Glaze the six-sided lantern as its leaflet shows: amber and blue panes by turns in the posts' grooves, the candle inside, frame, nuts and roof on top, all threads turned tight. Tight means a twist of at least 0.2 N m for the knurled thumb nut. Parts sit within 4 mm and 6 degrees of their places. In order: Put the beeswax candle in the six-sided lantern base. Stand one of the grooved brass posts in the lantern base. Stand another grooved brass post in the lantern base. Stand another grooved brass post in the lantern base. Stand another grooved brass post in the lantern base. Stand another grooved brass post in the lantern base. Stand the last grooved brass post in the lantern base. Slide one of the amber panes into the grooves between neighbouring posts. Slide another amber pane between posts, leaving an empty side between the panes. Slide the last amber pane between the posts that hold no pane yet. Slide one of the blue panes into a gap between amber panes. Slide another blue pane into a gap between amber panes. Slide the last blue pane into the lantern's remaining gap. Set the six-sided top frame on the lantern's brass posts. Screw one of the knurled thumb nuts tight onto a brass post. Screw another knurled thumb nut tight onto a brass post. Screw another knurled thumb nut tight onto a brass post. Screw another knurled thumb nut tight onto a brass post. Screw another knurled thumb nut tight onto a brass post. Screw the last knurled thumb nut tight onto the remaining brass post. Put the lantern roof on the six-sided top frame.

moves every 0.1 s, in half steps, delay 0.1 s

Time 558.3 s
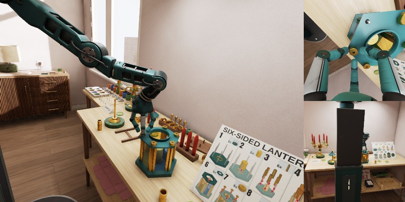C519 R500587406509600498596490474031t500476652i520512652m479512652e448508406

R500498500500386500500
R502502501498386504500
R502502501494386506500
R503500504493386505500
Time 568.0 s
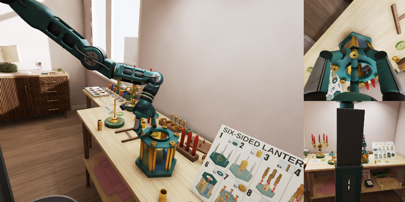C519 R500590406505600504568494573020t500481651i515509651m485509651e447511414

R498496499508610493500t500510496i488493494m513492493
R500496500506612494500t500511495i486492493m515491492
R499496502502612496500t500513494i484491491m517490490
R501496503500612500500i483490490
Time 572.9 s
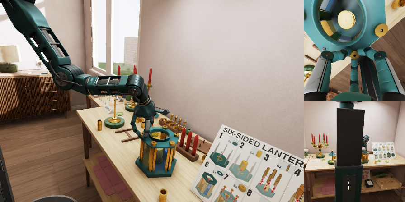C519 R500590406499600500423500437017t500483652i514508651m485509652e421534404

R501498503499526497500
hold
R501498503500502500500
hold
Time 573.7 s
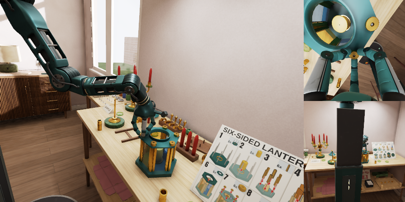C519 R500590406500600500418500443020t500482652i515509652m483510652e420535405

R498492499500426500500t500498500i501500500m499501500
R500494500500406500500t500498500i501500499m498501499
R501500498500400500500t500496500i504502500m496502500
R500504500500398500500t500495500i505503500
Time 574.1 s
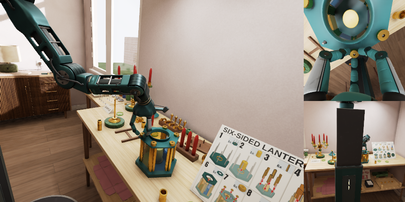C519 R500589406500600500468500405026t500479652i518510652m481511652e429528401

R500506500500406500500
R501502503502442501500
R502500501502478501500
R500500500
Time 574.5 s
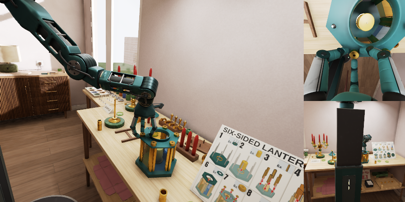C519 R500590406500600501512501401032t500475652i521512652m479512652e438520400

hold
Rt500502501i499500501m502499500
R502500501497502501500t500507501i494497501m507496500
R502500501497504501500t500511500i491495500m510494500
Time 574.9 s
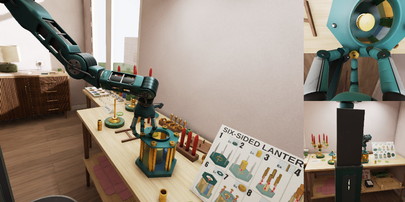C519 R500590406500600500512500401029t500477653i520511653m481511653e438520400

Rt500512500i490494500m509495500
R500500500500510500500t500506497i493496496m508496496
R500502500500540500500t500512492i485491489m517490488
R501502498500576500500t500519487i476486482m525486481
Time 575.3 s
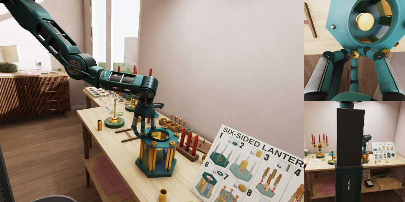C519 R500590406500600499499499400019t500482653i515509652m485509653e436523400

R500500500501594498500t500517490i481489487m520488486
R499498502501600498500t500519489i480489487m523487484
R498498504500602500500t500522488i479488486m527484481
R499498502499596497500t500524486i475485482m528483479
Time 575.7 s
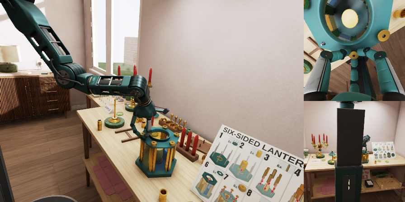C519 R500590406499600500434499425018t500481652i515508651m486508651e424533403

R502498501499562497500m526484480
Rm527484480
R503498504i476486483m527483480
hold
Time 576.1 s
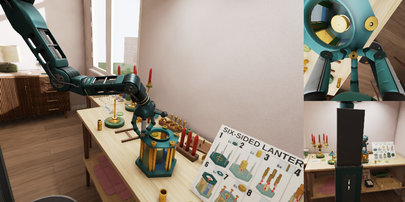C519 R500590406500600500417500445017t500481652i513507650m485509651e420535405

Rt500519490i482489488m522486486
Rt500507497i493496496m508495496
Rt500499500i501500500m499500500
Rt500499500
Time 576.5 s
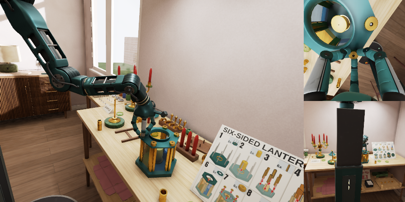C519 R500590406500600500416500445020t500481652i515508651m483510652e420535405

R501500503500502500500t500498500i501500500m499500500
Rt500497500i501500499m499500499
Rt500495500i504502499m497502499
Ri506503500m496503500
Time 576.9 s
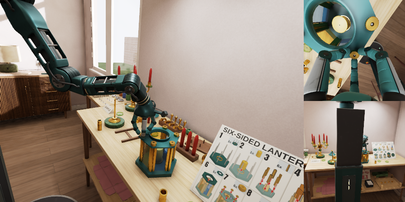C519 R500590406500600500416500446026t500478652i517510651m481511651e420535405

Rt500496501i506503502
Rt500496501
Rt500496501
Rt500495501
hold
Rt500495502
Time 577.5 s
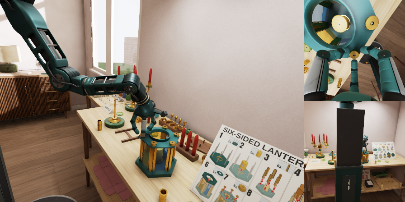C519 R500590406500600500416500446035t500475652i523513653m478513652e420535405

hold
R503496499t500495502
R503474499
R503446499500498500500
R503414499500494500500
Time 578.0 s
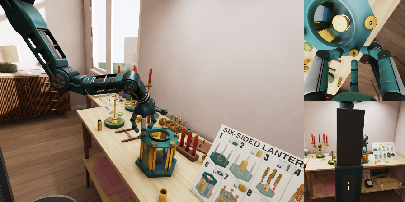C519 R500584406500600500416500445038t500471653i523513653m478513652e420535405

R497394501500490500500t500502500
R489386508501486498500t500503499
R476386515501486498500
R453400529502486501500
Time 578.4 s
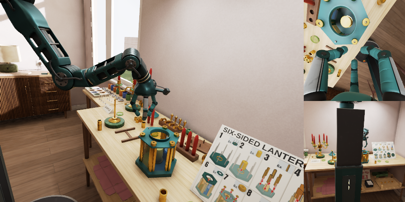C519 R498561408502600501421502438036t500473653i523513653m478513652e424533404

R432420543502486501500
R412448555502484501500
R401470563500484500500
R395486566500486500500
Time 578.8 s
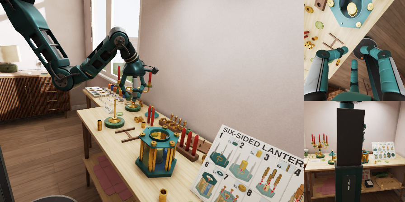C519 R481549418504600501429503430036t500473653i523513653m478513652e418536408

R395496566502486501500
R398502564502486501500
R405502558502486501500
R426502545502490501500
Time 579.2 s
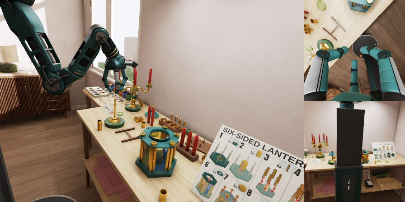C519 R460548431505600502436504423036t500473653i523513653m478513652e404542413

R452502531502492501500
R475502516
hold
R500500500
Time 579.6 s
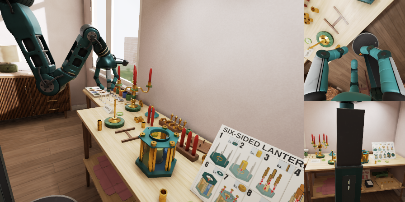C519 R453548435505600503439505421036t500473653i523513653m478513652e400544414

hold
B500500501
B500500509
B500500524
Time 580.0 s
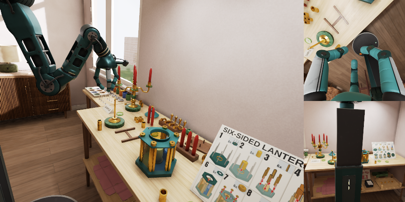C519 R453548436504600503439505421036t500473653i523513653m478513652e400544414

B500500542
R499500502 B500500556
R498500503 B500500565
B500500568
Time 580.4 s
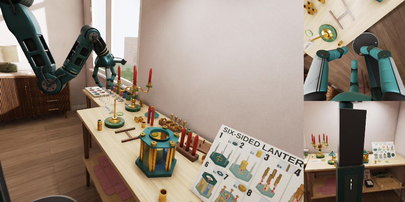C519 R446548450504600503452505412036t500473653i523513653m478513652e397544420

B500500567
B500500562
B500500551
B500500536
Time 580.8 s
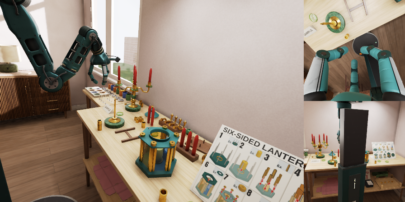C519 R435548465503600504469505405036t500473653i523513653m478513652e393544427

R501500499 B500500518
B504500505
R503500497 B513500499
B527500499
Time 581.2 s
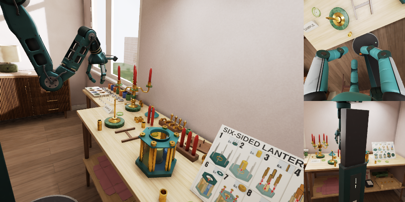C519 R434548468503600504472505404036t500473653i523513653m478513652e393544429

B540500499
B550500499
B557500499
B562500499
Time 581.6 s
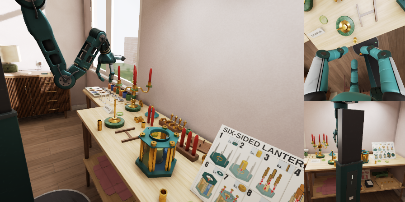C519 R446548485503600504472505404036t500473653i523513653m478513652e404544446

B564500499
B562500500
B557500500
B550500500
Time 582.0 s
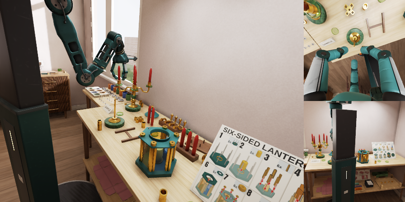C519 R460548507503600504472505404036t500473653i523513653m478513652e418544468

B540500500
B527500500
B513500500
B503500505
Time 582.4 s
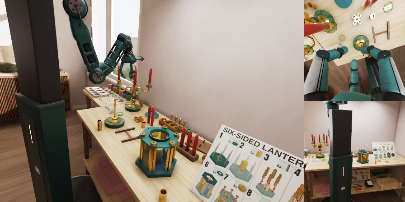C519 R468549519503600504472504404036t500473653i523513653m478513652e425544479

B499500518
R495498497 B499500535
B500500549
B500500560
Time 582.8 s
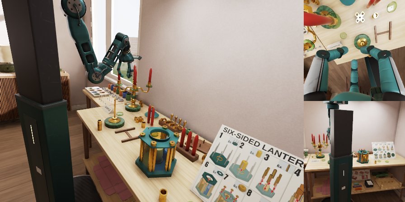C519 R460548523503600505480505402036t500473653i523513653m478513652e422544481

B500500568
B500500572
B500500570
B500500564
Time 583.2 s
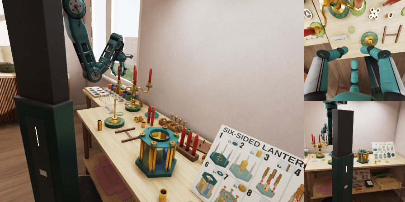C519 R444548536502600505501505400036t500473653i523513653m478513652e415544486

B500500555
B500500544
B500500528
B500500512
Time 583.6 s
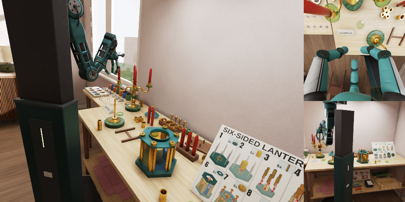C519 R432548542501600505514505401036t500473653i523513653m478513652e410544489

R501498498
hold
R502500499
hold
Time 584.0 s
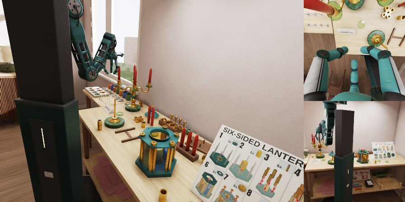C519 R432548542501600505515505401036t500473653i523513653m478513652e410544489

hold
hold
hold
hold
R500504500
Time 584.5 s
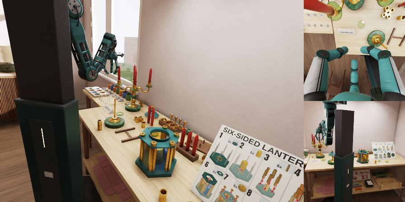C519 R432548542501600505514505401036t500473653i523513653m478513652e410544489

R500514500e500514500
R500524500e501526502
R500532500e503536503
R500540500e500540500
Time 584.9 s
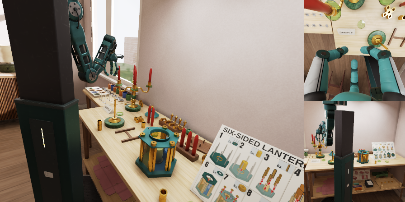C519 R432553542501600505514505401036t500473653i523513653m478513652e410548489

R500550500e496544495
R500554500e493546491
R500548500e497544497
R500542500e500542500
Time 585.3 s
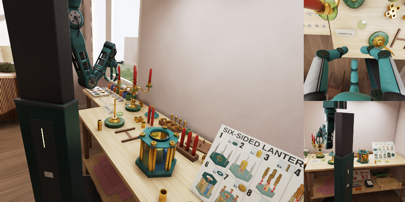C519 R432564542501600505515505401036t500473653i523513653m478513652e409558488

R500540500e500542500
R500542500e499542498
R500540500e500542500
R500542500e500542500
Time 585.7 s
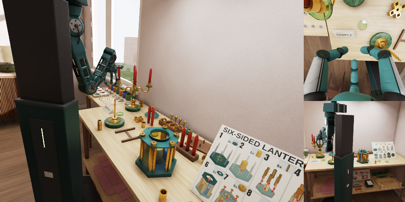C519 R432573542501600505514505401036t500473653i523513653m478513652e409567488

R500540500e501542502
R500542500e500542500
R500540500e500542500
R500542500e500542500
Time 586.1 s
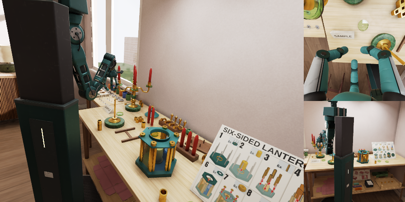C519 R432582542501600505514505401036t500473653i523513653m478513652e409576488

R500542500e500542500
R500540500e501542502
R500540500e501542502
R500542500e499542498
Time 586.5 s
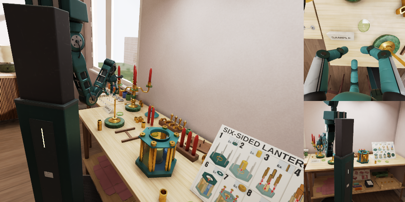C519 R432591542501600505514505401036t500473653i523513653m478513652e410585488

R500542500e499542498
R500542500e500542500
R500542500e500542500
R500540500e500542500
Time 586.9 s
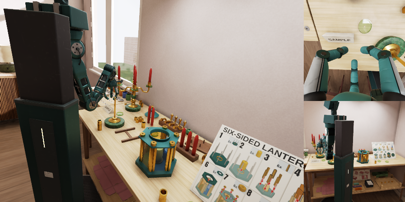C519 R432600542501600505514505401036t500473653i523513653m478513652e409594488

R500540500e501540502
R500536500e504540505
R500528500e507538510
R500518500e507526509
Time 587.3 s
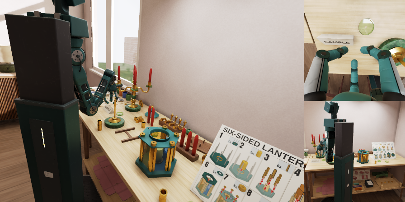C519 R432607542501600505514505401036t500473653i523513653m478513652e410602489

hold
hold
hold
hold
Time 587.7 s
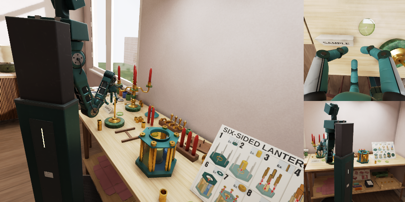C519 R432608542501600505514505401036t500473653i523513653m478513652e410604489

hold
R471508515501510489500t500501499i499499499
R442512529505518480500t500506498i493496497m505497498
R425514542509522473500t500502500i498499500m501500501
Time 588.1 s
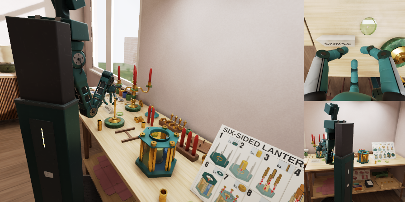C519 R426609545508599506508505400033t500475652i521512652m478512652e405605487

R428510554510522468500t500503499i496498499m504498499
R448504573512516470500t500509497i489494495m511493495
R472496591513510471500t500501500i498499500m502499500
R495490599512500476500t500497502i504502502m496502502
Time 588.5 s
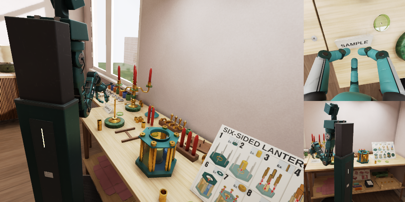C519 R416610560531594511498512401016t500482650i513508649m486508649e397605490

R511484599509490479500
R524482597505482482500t500497501
R531480595501476483500i502501501
R539480595497466482500
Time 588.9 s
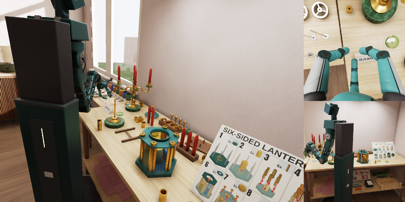C519 R420606581542589518511515402030t500476652i520511652m480512652e397600503

R543482592493458481500
R546482589486450479500
R547482586481444476500
R545486577478440475500
